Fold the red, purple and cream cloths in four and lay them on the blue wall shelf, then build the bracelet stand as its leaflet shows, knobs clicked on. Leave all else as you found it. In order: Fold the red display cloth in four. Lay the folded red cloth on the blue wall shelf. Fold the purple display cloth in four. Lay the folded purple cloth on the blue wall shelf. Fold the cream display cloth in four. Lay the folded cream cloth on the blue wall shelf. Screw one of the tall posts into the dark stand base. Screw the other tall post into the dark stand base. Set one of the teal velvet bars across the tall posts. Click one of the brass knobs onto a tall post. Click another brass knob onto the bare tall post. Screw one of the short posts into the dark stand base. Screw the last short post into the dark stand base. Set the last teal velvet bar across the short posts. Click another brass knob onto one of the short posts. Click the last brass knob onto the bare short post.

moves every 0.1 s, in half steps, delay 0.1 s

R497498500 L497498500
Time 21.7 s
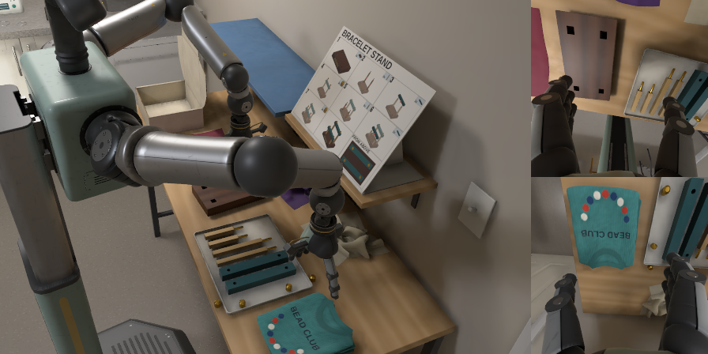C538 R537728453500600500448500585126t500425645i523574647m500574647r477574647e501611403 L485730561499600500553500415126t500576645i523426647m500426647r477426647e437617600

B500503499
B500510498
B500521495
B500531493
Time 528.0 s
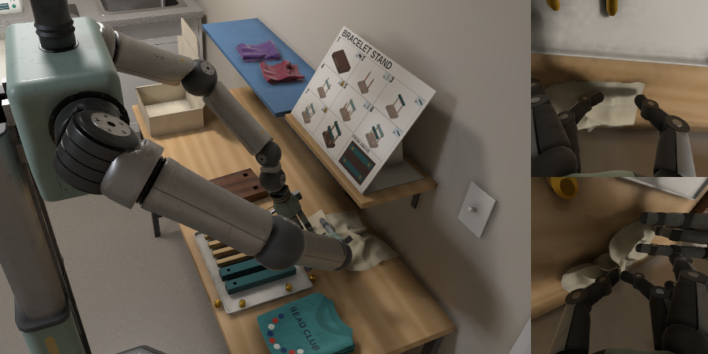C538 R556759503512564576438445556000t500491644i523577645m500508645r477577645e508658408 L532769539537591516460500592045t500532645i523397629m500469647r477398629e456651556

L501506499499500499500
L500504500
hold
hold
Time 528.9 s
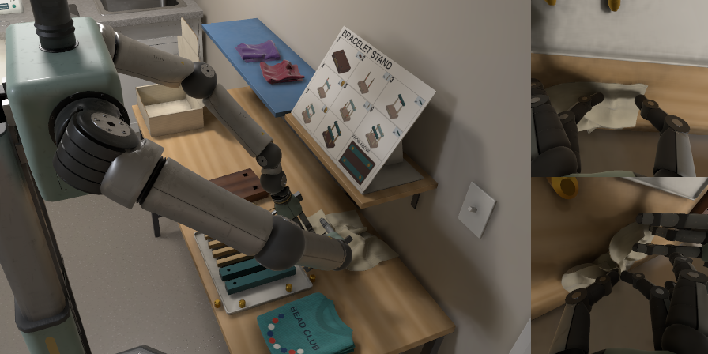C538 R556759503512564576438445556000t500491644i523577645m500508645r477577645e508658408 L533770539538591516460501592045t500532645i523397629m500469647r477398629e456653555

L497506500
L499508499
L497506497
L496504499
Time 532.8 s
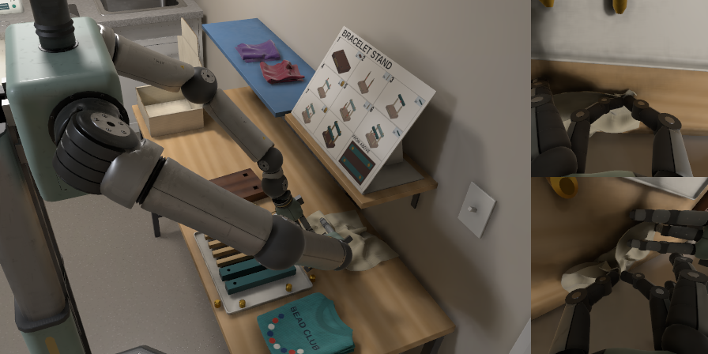C538 R556759503512564576438445556000t500491644i523577645m500508645r477577645e508658408 L533773538537591517460499592000t500513641i523404635m500501638r477404634e457655551

Lt500501502i500507505m500495505r500507505
Lt500501502m500495504r500507504
Li500502501r500506504
Lm500497502r500503502
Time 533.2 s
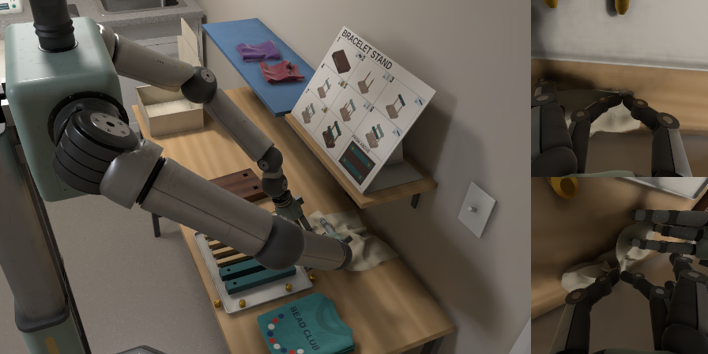C538 R556759503512564576438445556000t500491644i523577645m500508645r477577645e508658408 L533772538537591517460499592001t500514643i523408638m500495643r477412640e457655551

Lt500501502i500500499m500497502r500499499
Lt500502502m500497502r500496497
Li500499499r500494496
Lt500502501i500497498r500493495
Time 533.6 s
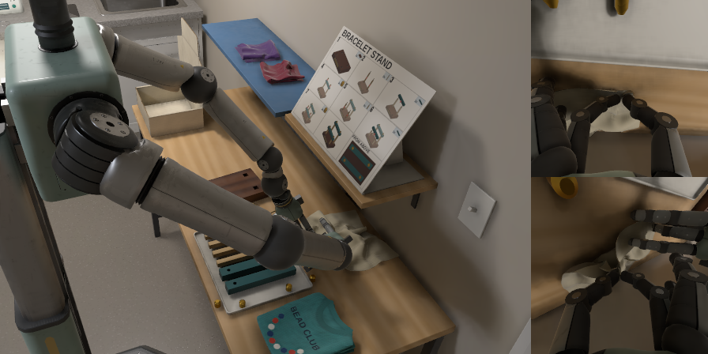C538 R556759503512564576438445556000t500491644i523577645m500508645r477577645e508658408 L533772538537591517460499592002t500513643i523408637m500494645r477412640e457654551

L497504500i500496498r500494496
Li500496497r500495496
Lt500498500m500503499
L497502500t500493498i500501501m500511495r500502501
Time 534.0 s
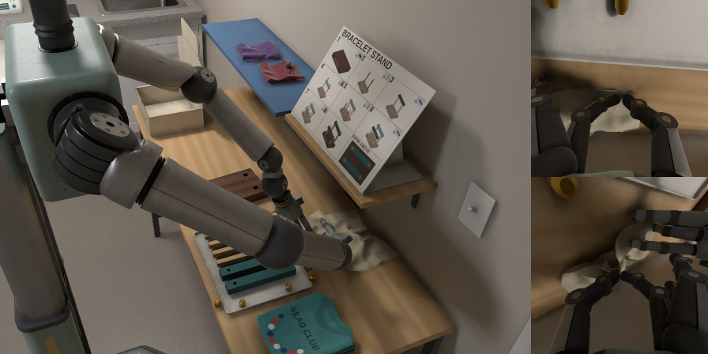C538 R556759503512564576438445556000t500491644i523577645m500508645r477577645e508658408 L533772538537591517460499592002t500513643i523404635m500494645r477405635e457654551

Lt500487495i500507505m500518490r500505503
Li500507505m500516491r500506504
Lt500488495i500506504r500506504
L496500499i500507504r500505503
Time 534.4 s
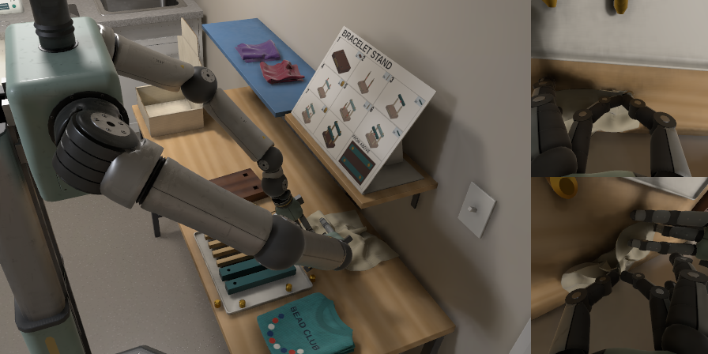C538 R556759503512564576438445556000t500491644i523577645m500508645r477577645e508658408 L533772538537591517460499592000t500511643i523409638m500499643r477409637e457654551

Li500507504m500515492r500506503
Li500507504r500505503
Li500507504r500504503
Lr500503502
Li500507504r500505503
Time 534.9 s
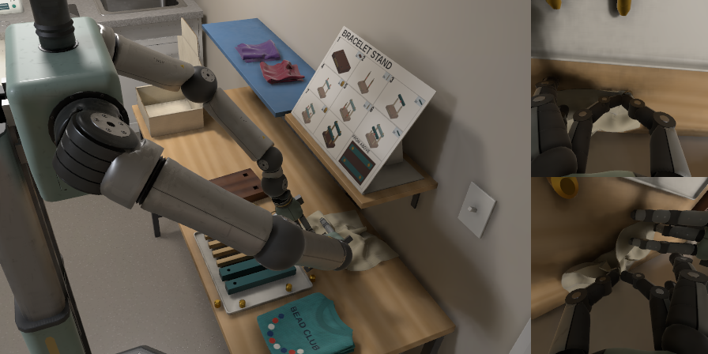C538 R556759503512564576438445556000t500491644i523577645m500508645r477577645e508658408 L533772538537591516460500592000t500510643i523412640m500498643r477416642e457654552

Lr500506503
Li500507504
hold
hold
L496500504i500507504
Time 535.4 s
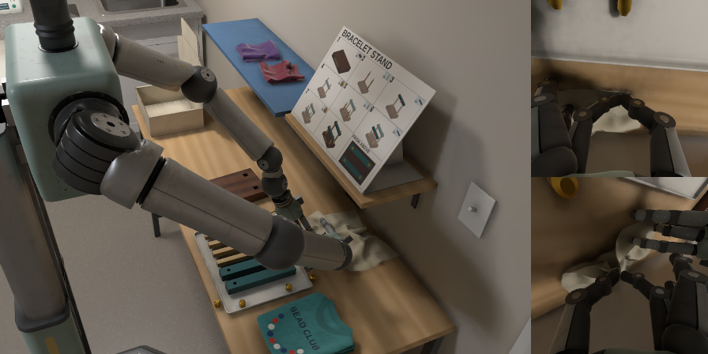C538 R556759503512564576438445556000t500491644i523577645m500508645r477577645e508658408 L533772537537591516460500592000t500510643i523413640m500498643r477422645e457654552

L496498504
L497496503
L497494503
L497490503
L499488504
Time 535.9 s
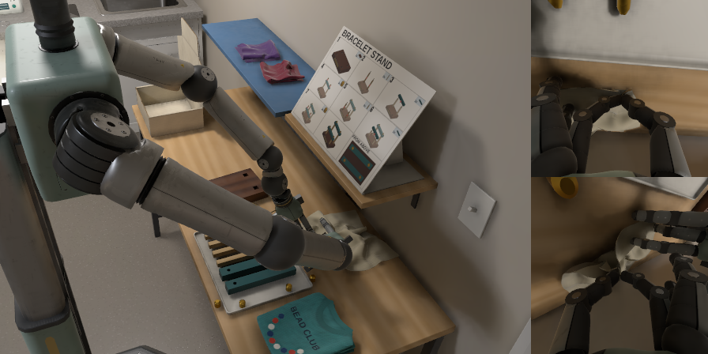C538 R556759503512564576438445556000t500491644i523577645m500508645r477577645e508658408 L533772538537591516460500592000t500510643i523415642m500498643r477422645e457654552

L500486503i500503501e507490496
L500484500i500502501
L499486499t500503502i500478485m500495503r500475484
L499488501t500500502m500498503
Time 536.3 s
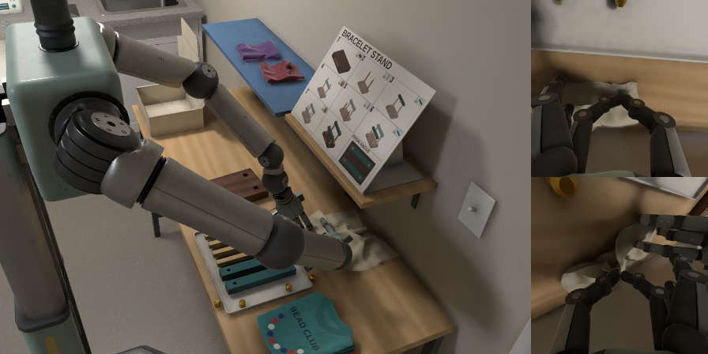C538 R556759503512564576438445556000t500491644i523577645m500508645r477577645e508658408 L534769538537591516460499592000t500510643i523420644m500498643r477422645e457652553

L499492501t500499502
L499494501t500496500
L497496500t500495500
Lt500498499m500502499
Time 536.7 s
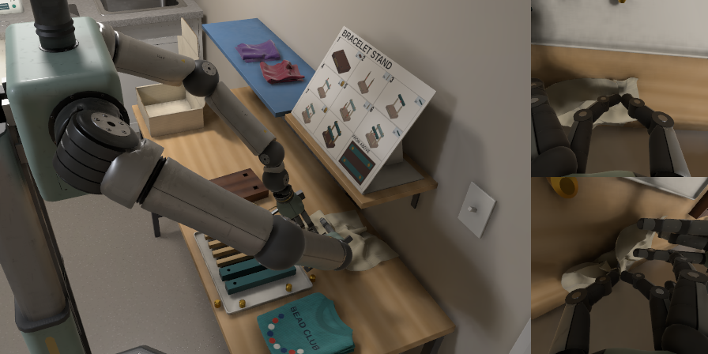C538 R556759503512564576438445556000t500491644i523577645m500508645r477577645e508658408 L534768538537591517460499592000t500511645i523398630m500495646r477398630e458651554

Lt500493497i500503503m500510495r500503502
Lt500497498i500506505m500506498r500505504
Lr500506505
L496496502t500500499i500503502m500501499r500503502
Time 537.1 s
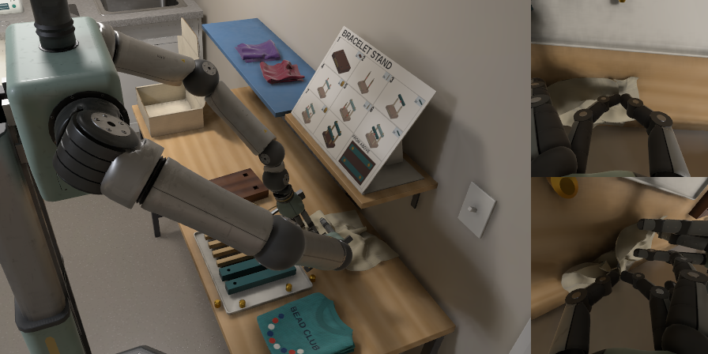C538 R556759503512564576438445556000t500491644i523577645m500508645r477577645e508658408 L534767538537591517460499592000t500509645i523401633m500495646r477401632e458651554

L493494504t500509500i500498498m500489500r500499499
R497496500499500499500 L486490512500500497500t500517500i500495495m500479500r500495496
L479484516t500518500i500494495m500478500r500494495
R494494500496500499500 L471480522501500496500i500496497m500485500r500496497
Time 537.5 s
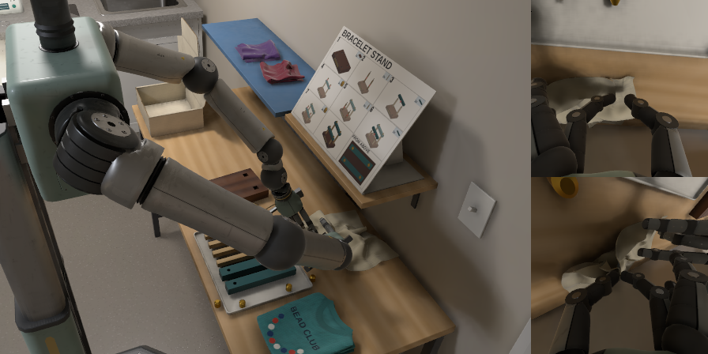C538 R556759503512565575438446557000t500491644i523577645m500508645r477577645e509658408 L532766540538591517460500592019t500519645i523400631m500483646r477400631e457650556

R493490502496500499500 L465474525501500496500
R493488502496500499500 L460474525501500496500
R492488500494500497500 L461472521501500496500
R490484502494502497500 L458474515501500496500
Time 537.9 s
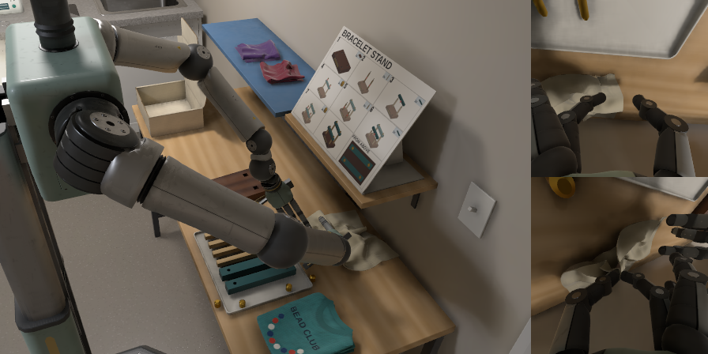C538 R555758503513567573437448558000t500491644i523577645m500508645r477577645e510656407 L525761545541590518460500592039t500529645i523397629m500472646r477397629e452645567

R489478503491504497500 L455474513503500494500
R483470506489504498500 L452472510503500494500e480476536
R475462509487504499500 L448472509503500494500
R472456512487506499500 L448472506503500494500
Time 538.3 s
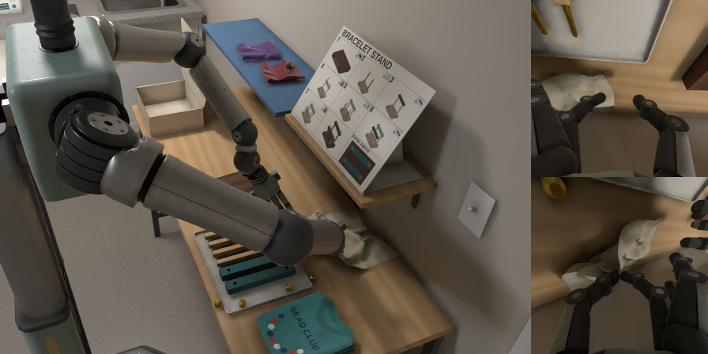C538 R553753505516572568438453563000t500491644i523577645m500508645r477577645e512651405 L515755547544588519460500592040t500529645i523397629m500472646r477397629e447641576

R469450515487506499500 L446474504503500494500
R471452514487506499500 L455476501503500494500
R472452515487504499500 L462480497503500494500
R472454515489504498500e512468514 L467484494
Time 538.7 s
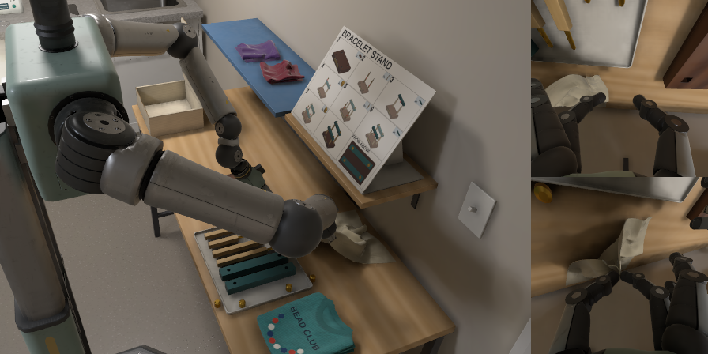C538 R547743508519578560441460570000t500491644i523577645m500508645r477577645e515644403 L505750548548585521460500592040t500529645i523397629m500472646r477397629e441637584

R474456516490504499500e510472518 L470486494501500499500
R474458516490504499500e509474522 L473486494501500496500
R475458518491504497500e509474525 L476488494
R474456519490504496500 L477490492501500499500
